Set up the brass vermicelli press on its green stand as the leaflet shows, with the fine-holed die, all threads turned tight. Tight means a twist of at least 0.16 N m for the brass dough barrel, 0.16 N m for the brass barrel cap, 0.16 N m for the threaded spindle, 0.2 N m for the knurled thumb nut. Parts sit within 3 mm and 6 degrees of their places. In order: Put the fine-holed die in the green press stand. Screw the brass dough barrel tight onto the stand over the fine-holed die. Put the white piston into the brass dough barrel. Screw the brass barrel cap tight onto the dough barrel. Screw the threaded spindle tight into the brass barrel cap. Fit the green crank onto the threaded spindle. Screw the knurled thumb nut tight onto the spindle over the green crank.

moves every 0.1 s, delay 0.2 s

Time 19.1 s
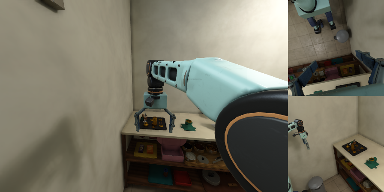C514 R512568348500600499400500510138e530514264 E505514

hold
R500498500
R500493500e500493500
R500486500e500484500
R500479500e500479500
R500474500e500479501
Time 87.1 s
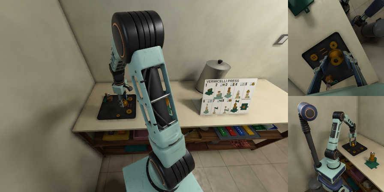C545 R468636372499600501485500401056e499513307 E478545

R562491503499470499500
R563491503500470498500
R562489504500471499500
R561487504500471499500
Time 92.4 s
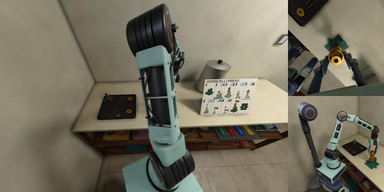C545 R545626379500600500557500582056e501516313 E478545

R500501500499554501500
R500501500500555501500
R500501499500555501500
R499501500499553501500
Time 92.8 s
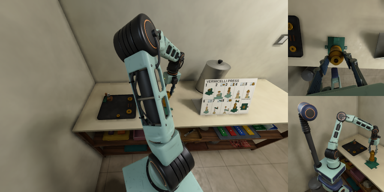C545 R545626379500600501599500514056e492521317 E478545

R499501500499544501500
R499501500500532501500
R499501500500518500500
hold
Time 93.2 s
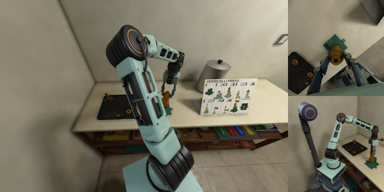C545 R545626379500600500584500445056e486526320 E478545

hold
R499502500500499501513
hold
hold
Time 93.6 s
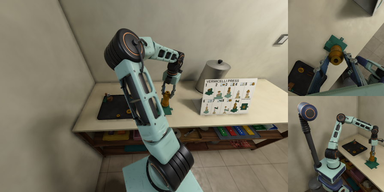C545 R545626379501600500578500437056e485527320 E478545

hold
R501499499500498500500
R501499500500488499500
R500500500500476499500
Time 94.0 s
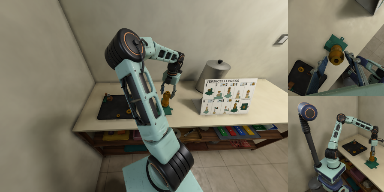C545 R544626379500600500578500438069e486526320 E478545

R500500500500462500500
R501500500500451500500
R501500500500446500500e517487492
R500500500501445499500
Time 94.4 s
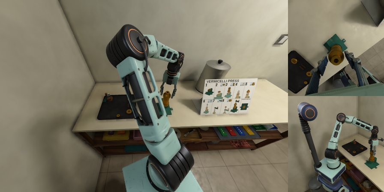C545 R545626379500600500597500477069e491522318 E478545

R500500500501445499500
R500499500500445500500
R500499500500445500500
R500500500500445499500
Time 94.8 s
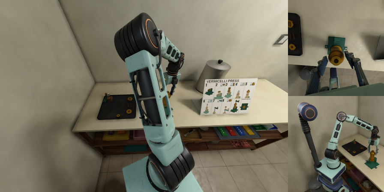C545 R545626379500600501583500555069e499517314 E478545

R500500500500445499500
R500500500500445499500
R500499500500445500500
R500500500500446500500
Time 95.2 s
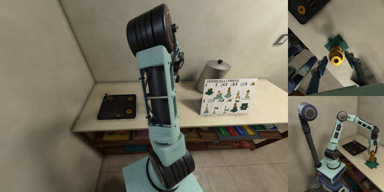C545 R545626379500600500505500600069e506513311 E478545

R500500500500445500500
R500500500500445499500
R500499500500445499500
R500500500500445499500
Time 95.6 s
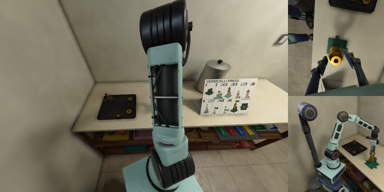C545 R544626379500600500438500578069e513511310 E478545

R500500500500445500500
R500500500500446500500
R500500500500446499500
R500500500500446499500
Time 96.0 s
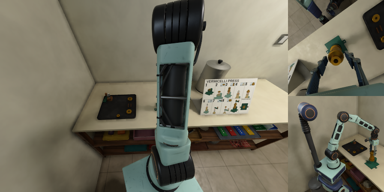C545 R544626379500600500400500507069e518510308 E478545

R500500500500446500500
R501500500500445500500
R501500500500445499500
R500500500500446499500
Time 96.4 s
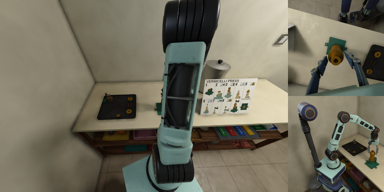C545 R544626379500600500427500432069e522510307 E478545

R499500500500445499500e505499499
R500500500500445499500
R500500500500446500500
R501500500500445500500
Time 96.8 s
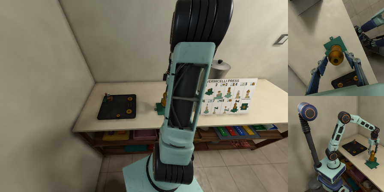C545 R544626379500600500500500400069e525510306 E478545

R500500500500445499500
R499500500500447499500
R500500500500456500500
R501500500500468500474
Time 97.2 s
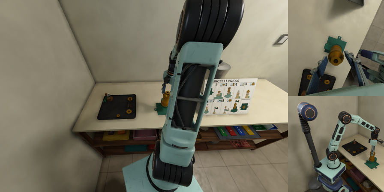C545 R544626379500600500573500432069e529510305 E478545

R500500500500483500500
R499500500500494500500
hold
hold
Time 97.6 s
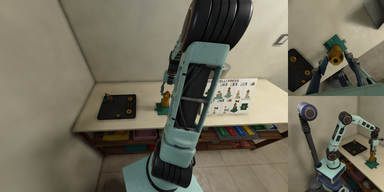C545 R544626379500600500594500466056e531510305 E478545

hold
R500500500500503500500
R500500500500513500500
R500500500500525500500
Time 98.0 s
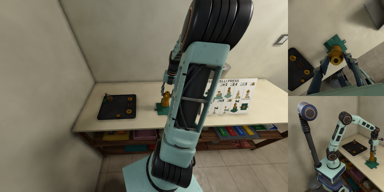C545 R544626379500600500594500465056e531510305 E478545

R500500500500538500500
R500500500500549501500
R500500500500554501500
R500500500500555501500
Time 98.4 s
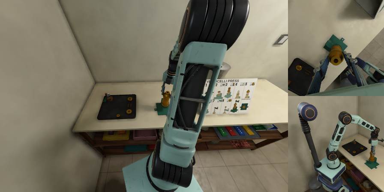C545 R544626379500600500570500428056e528510306 E478545

R500500500501555501500
R500500500501554501500
R500501500501555500500
R500501500500555500500
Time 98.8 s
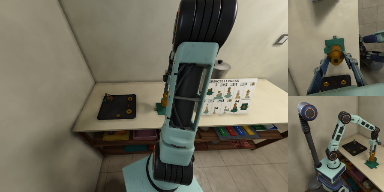C545 R545626379500600500495500400056e525510307 E478545

R500501500500555501500e487501502
R500501500501556501500
R500501500500556500500
R500501500499555501500
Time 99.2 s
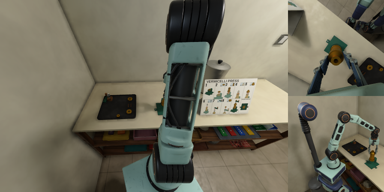C545 R545626379500600500424500435056e520510308 E478545

R500501500500554501500
R500501500500555501500
R500501500500555501500
R500501500500555501500
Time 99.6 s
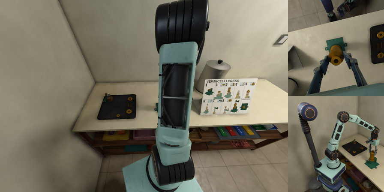C545 R545626379500600500401500512056e515511309 E478545

R500501500500555501500
R500501500500556501500
R500501500501556501500
R500501500501554501500e484505504
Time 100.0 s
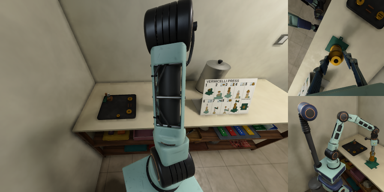C545 R544626379501600500442501582056e510512311 E478545

R500501500501555501500
R500501500500556500500
R500501500500555500500
R500501500500555500500
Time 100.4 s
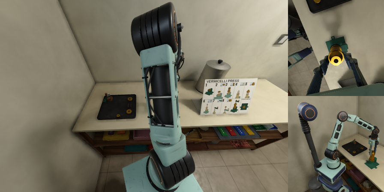C545 R545626379500600500521500598056e504515313 E478545

R500501500500555500500
R500501500500555501500
R500501500500555501500
R500501500500554501500
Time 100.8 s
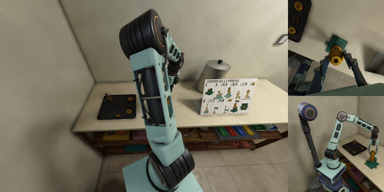C545 R545626379500600500586500551056e496518315 E478545

R500502500499555501500
R499502500499553501500e479517511
R499502500500544501500
R499501500500532501500
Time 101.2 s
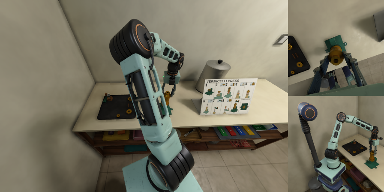C545 R545627379500600500596500472056e488524319 E478545

R499501500500517501500
hold
hold
R499501500500500501513
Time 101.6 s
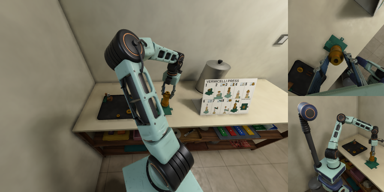C545 R545627379500600500578500437056e485527321 E478545

hold
hold
hold
R501500500500498500500
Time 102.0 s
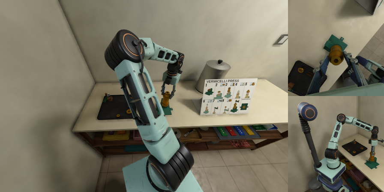C545 R544627379500600500578500437067e485527321 E478545

R501500500500488500500
R500500500500475499500
R500500499501461499500
R500500500501450500500
